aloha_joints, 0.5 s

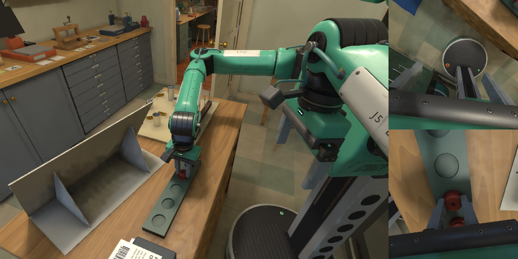R joints 85 22 -99 100 -97 80 14, 541 -23 39, 0 1 -100, 91 -42 0, 28. L joints 111 54 -72 137 124 -104 88, 333 210 330, 0 0 -100, 0 -100 0, 110. Torso joints 649. Base. Camera 557 487 614, -8 -80 -60, -100 7 3
[1.933, 0.949, -1.264, 2.383, 2.165, -1.809, 1.540, 1.00, 1.482, 0.382, -1.720, 1.744, -1.688, 1.393, 0.245, 0.25, 0.649, 0.000, 0.000, 0.000]

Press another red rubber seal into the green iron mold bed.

[1.932, 0.950, -1.264, 2.385, 2.164, -1.808, 1.540, 1.00, 1.496, 0.384, -1.707, 1.743, -1.662, 1.411, 0.238, 0.47, 0.649, 0.000, 0.000, 0.000]
